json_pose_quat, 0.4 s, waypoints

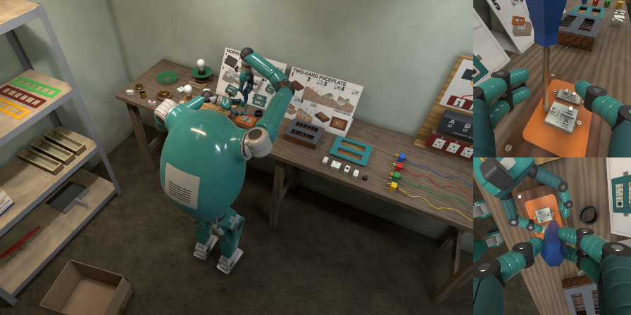R 496 68 1042, 2 3 -100, 98 -18 1, 15, tips 0 -17 145, 12 14 146, -12 15 146. L 491 68 915, 37 -87 -33, -92 -39 -1, 49, tips 0 34 145, 12 -33 146, -12 -32 146. Base. Camera -874 -666 2171, 59 34 -73, 50 -87 0
{"right": {"position": [0.496, 0.068, 1.042], "rotation": [0.007, -0.769, -0.639, -0.016], "gripper": 0.015, "thumb": [0.000, -0.017, 0.145], "index": [0.012, 0.014, 0.146], "middle": [-0.012, 0.015, 0.146]}, "left": {"position": [0.491, 0.068, 0.915], "rotation": [0.316, 0.680, -0.452, 0.483], "gripper": 0.049, "thumb": [0.000, 0.034, 0.145], "index": [0.012, -0.033, 0.146], "middle": [-0.012, -0.032, 0.146]}, "base": [0.000, 0.000, 0.000]}

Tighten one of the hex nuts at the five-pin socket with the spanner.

{"right": {"position": [0.499, 0.067, 1.041], "rotation": [0.002, -0.973, -0.228, -0.019], "gripper": 0.000, "thumb": [0.000, -0.005, 0.140], "index": [0.012, 0.007, 0.144], "middle": [-0.012, 0.005, 0.142]}, "left": {"position": [0.491, 0.067, 0.915], "index": [0.012, -0.032, 0.146]}}
